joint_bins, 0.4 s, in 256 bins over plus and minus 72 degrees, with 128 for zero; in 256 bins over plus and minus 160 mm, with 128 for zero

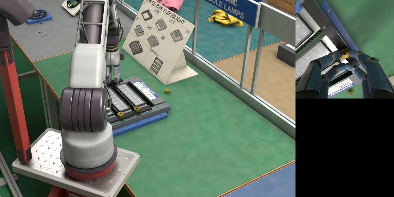R joints -21 54 86 0 40 1, 837 227 75, 0 0 -100, 94 34 0, 17, tips 18 -16 146, 18 17 146, -18 7 142, -18 -4 142. Torso joints 488. Base. Camera -666 -590 1128, 76 33 -56, 40 -92 0

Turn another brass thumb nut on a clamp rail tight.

127 126 133 128 125 219 5 128 128 128 128 128 128 128 128 128 128 128 128 128 128 128 128
